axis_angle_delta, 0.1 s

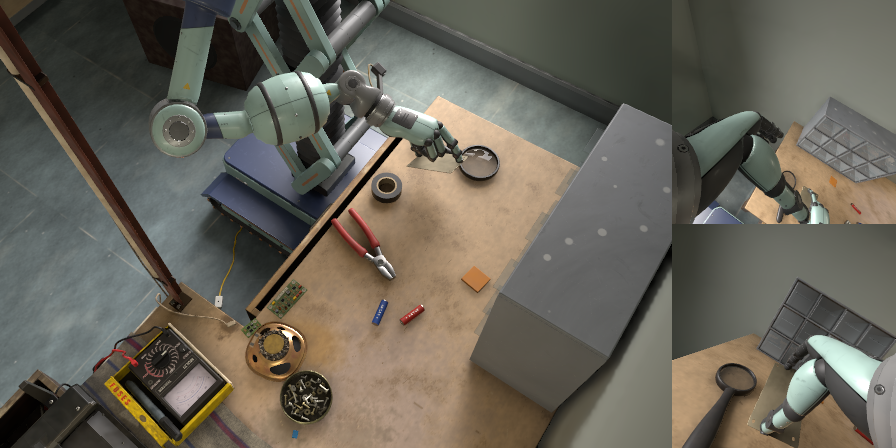R 473 -188 80, 45 13 -89, 89 6 45, 56, tips 17 -2 125, 15 92 126, 7 45 65, -10 43 57. L 412 3 411, 29 -71 -64, -75 -58 31, 96, tips 15 12 123, 21 -106 124, 4 -106 125, -13 -107 122. Camera 781 -870 1127, -32 37 -87, 81 59 -4

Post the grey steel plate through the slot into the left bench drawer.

right position: -2.5 -0.5 0.2; rotation: -0.67 -0.26 0.70 14.4; gripper: 4.1; thumb: 0.1 4.1 -0.2; index: 0.3 -3.9 -0.5; middle: 0.0 0.0 0.0; ring: 0.0 0.0 0.0
left position: 0.0 0.0 0.0
